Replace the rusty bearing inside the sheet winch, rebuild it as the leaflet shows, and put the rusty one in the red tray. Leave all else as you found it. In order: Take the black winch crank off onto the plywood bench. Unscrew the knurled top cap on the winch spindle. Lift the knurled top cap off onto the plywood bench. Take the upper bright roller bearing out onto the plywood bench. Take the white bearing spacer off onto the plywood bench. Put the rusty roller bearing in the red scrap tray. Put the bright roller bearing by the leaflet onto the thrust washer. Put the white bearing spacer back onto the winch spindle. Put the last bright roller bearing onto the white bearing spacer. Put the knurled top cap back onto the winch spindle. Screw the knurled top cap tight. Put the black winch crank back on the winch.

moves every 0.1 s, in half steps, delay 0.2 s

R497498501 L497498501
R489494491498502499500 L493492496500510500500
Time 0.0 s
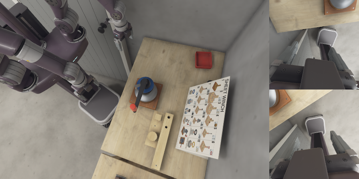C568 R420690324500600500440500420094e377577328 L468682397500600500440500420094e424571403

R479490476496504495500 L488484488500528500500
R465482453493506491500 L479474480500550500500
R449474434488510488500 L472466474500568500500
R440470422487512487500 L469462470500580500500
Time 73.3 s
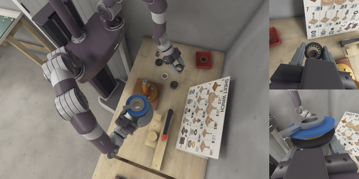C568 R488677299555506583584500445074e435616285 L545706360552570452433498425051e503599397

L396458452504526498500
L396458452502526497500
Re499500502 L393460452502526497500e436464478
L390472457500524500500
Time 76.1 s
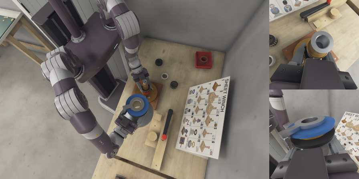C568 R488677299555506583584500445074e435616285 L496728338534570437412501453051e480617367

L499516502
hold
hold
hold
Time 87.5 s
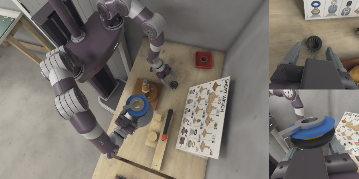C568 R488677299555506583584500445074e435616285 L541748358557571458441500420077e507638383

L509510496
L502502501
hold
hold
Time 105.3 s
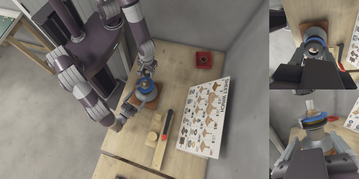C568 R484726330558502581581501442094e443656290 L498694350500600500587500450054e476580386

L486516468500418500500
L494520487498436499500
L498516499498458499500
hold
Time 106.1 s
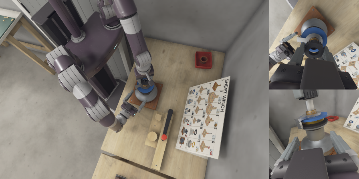C568 R484726331558502581581501442094e443656290 L494698341500600500597500524054e474586379

hold
L501498505
hold
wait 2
L499500502
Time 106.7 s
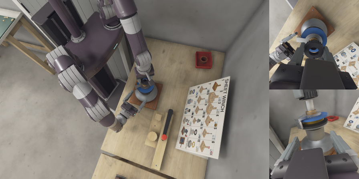C568 R484726330558502581581501442094e443656290 L495698342500600500597500523054e474585379

L497506501
L496508500
L497510501
L498510503
L498510503
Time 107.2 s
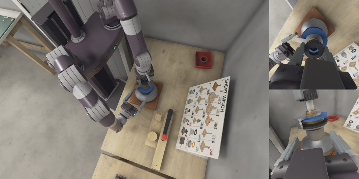C568 R484726330558502581581501442094e443656290 L494699341500600500597500523054e475586378

L498510503
L500510504
L501510503
L499508502
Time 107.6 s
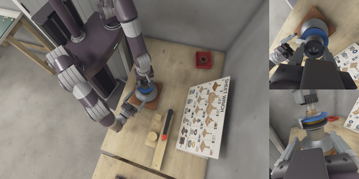C568 R484726330558502581581501442094e443656290 L494702341500600500597500523054e475588377

L499508502
L499510502
L500510504
L500510504
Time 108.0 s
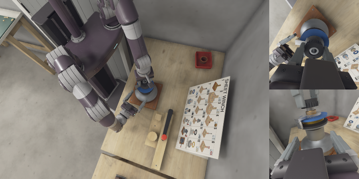C568 R484726330558502581581501442094e443656290 L494704341500600500597500523054e476589376

L499508502
L499508502
hold
hold
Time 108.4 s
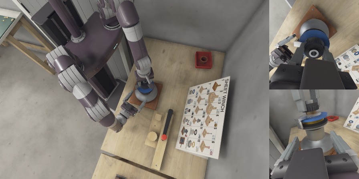C568 R484726330558502581581501442094e443656290 L494707341500600500597500523054e476591375

hold
R501496479494508506500 L498502503500548500500
R500492458488518512500 L498502503499598502500
R497490440486524515500 L498502503499620502500
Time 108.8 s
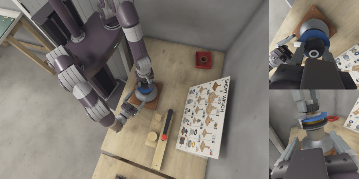C568 R484726330559502581581501441094e443656290 L494707341500600500598500520053e476591375

R497488431485528517500 L500502504499622502500
R499488425482530517500 L500502504499622502500
R501488424481528519500 L499502506500622500500
R510490422483526520500 L499502506500622500500
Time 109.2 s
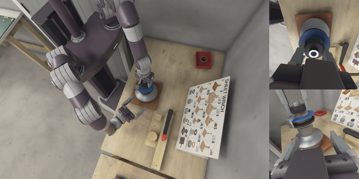C568 R484724316572517567568502427094e437646285 L495707341500600499579500439053e477591375

R519494418482526522492 L499502506499622502500
R537502415483524525500 L499502506499622502500
R554508411484520527487 L500502507499622502500
R563512410482516529500 L500502507499622502500
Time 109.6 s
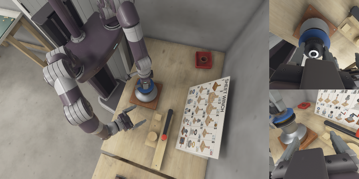C568 R487723298579537549552501415086e433635283 L495707341500600499502499400053e477591375

R569514408484516530494 L501502505499622502500
R570514411484516530500 L501502505500622500500
R566512414485516528497 L501502505499622502500
R554508430487512522500 L501502505499622502500
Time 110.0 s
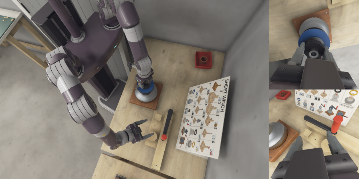C568 R501726279574557535542502409073e439630284 L495707341500600500423500436053e477592375

R540506449491510515500 L501502505499622502500
R522504476493506508500 L501502505500622500500
R508500495 L502502504500622500500
L502502504500622500500
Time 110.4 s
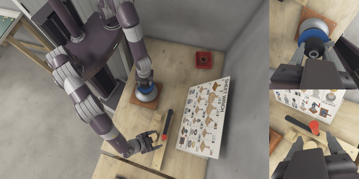C568 R511728265567570525534501406070e445633285 L494707341500600500402500519053e477592375

R500498504499500502500 L502502504500622500500
R501500503 L502502504500622500500
L501502503500622500500
L501502503500622500500
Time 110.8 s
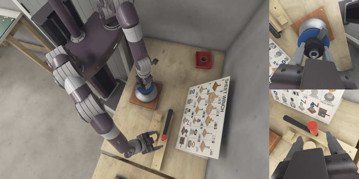C568 R511728265567571524534500406070e445633285 L494707341500600500453500588053e477592375

L501502503500622500500
L501502503500622500500
L501502503499614502514
L501502503499572502500
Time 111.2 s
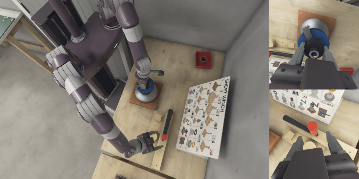C568 R512728265566571524534500406070e445633285 L494707341500600500539500592053e476592375

L501502503500528500500
L498498503
L498496503498492499500
L498498503498450499500
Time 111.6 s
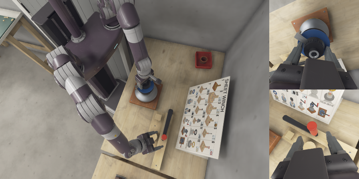C568 R512729265566571524534500406070e445633285 L495708341500600501574500567067e476592375

L500498504500406500500
L501498503500384500500
L501498503500378500500
L499498502500378500500
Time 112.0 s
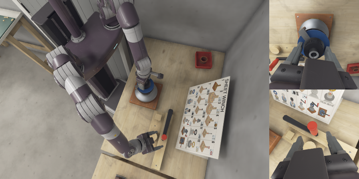C568 R512729265566571524534500406070e445633285 L494708341500600500537500593067e476592375

L498498503501380498500
L498498503501380498500
L498498503500380500500
L501500503500380500500
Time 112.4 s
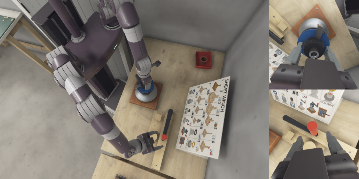C568 R512729265566571524534500406070e445633285 L494708341500600500451500587067e476592375

L501500503502378501500
L500500504502378501500
L498498503500380500500
L498498503500380500500
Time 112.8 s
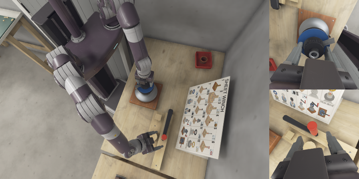C568 R512729265566571524534500406070e445633285 L494708341499600500401499516067e476592375

L498498503500380500500
L501498503501380498500
L501498503501380498500
L501500503500380500500
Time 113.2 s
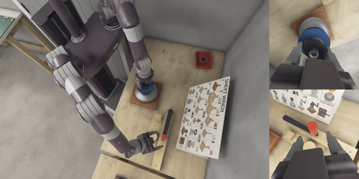C568 R512729265566571524534500406070e445633285 L494708341499600500425499433067e476592375

L498500503500380500500
L498498503500380500500
L500498504500380500500
L501498503500378500500
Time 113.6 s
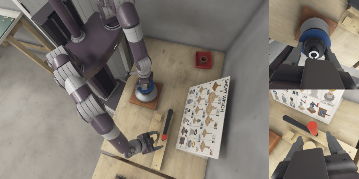C568 R512729265566571524534500406070e445633285 L494708341500600500504500400067e476592375

L501498503500378500500
L499498502501380498500
L498498503501380498500
L498498503501380498500
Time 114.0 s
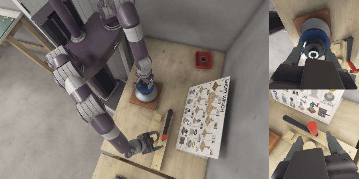C568 R512729265566571524534500406070e445633285 L495708341499600500581500441067e476592375

L501498503500388500500
L501498503498428499500
hold
hold
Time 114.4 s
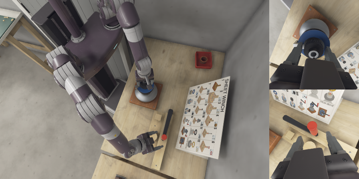C568 R512729265566571524534500406070e445633285 L495708341499600500598501519067e476592375

hold
hold
L499500502500500500500
R501498505
L500498504
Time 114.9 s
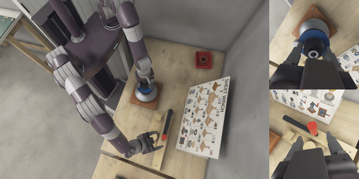C568 R512729265566571524534500406070e445633285 L495708341500600499597500524067e476592376

R500498504
hold
hold
L499498502500500500460
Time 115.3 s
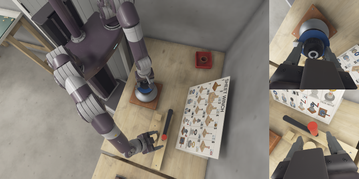C568 R512729265566571524534500406070e445633285 L495708341500600500597500524067e476592376

L499498502500500500460
L501498503500500500460
L502498501500500500490
L502498501500526500490
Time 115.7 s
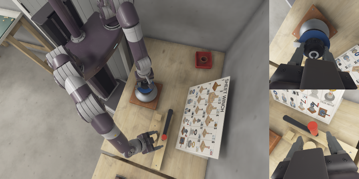C568 R512729265566571524534500406070e445633285 L494708341500600500597500524054e476592376

L502498501500574500490
L501498503499608502500
L501498503499620502500
L501498503499622502500
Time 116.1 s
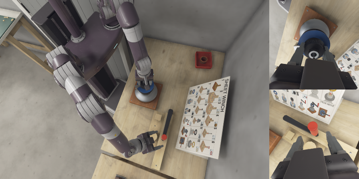C568 R512729265566571524534500406070e445633285 L494708341500600500599500490054e476592375

L499498502499622502500
L498498503499620502500
L498498503499620502500
R498498503 L498498503501622503500
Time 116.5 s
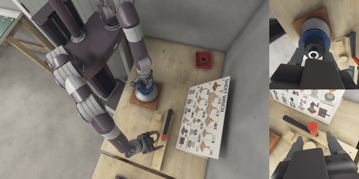C568 R512729265566571524534500406070e445633285 L495708341500600500554500416054e476592376

L498498503500622500500
L497498505500620500500
L499498506500620500500
L499498506501622503500
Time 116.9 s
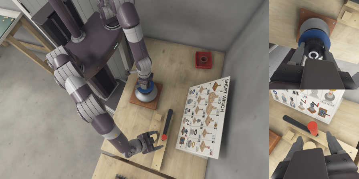C568 R512729265566571524534500406070e445633285 L495708341500600500469500405054e476593375

L499498506501622503500
L499498506499620502500
L500498507499620502500
L500498507501622503500
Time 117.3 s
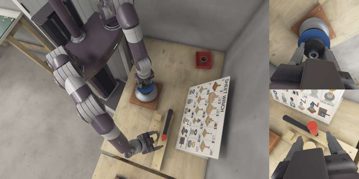C568 R512729265566571524534500406070e445633285 L495708341500600500407500465054e476593375

L500498507502622501500
L502498508502620501500
L502498508502620501500
L503498507502620501500
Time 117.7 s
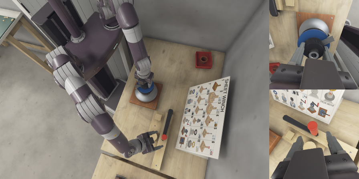C568 R512729265566571524534500406070e445633286 L494708341500600500414500550054e476593375

L503498507502620501500
L503498507500622500500
L503498507500622500500
L504498505500620500500
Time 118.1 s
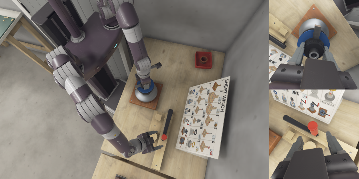C568 R512729265566571524534500406070e445633286 L494708341500600500484500599054e476593376

L504498505500620500500
L504498505498594499514
L502498504498548499500
hold
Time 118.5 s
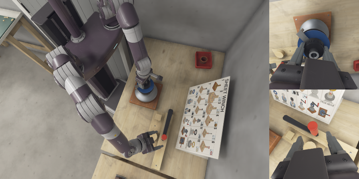C568 R512729265566571524534500406070e445633286 L494708341500600500566500575055e476593376

hold
L499498502500472500500
L499498502500426500500
L500498504501392498500
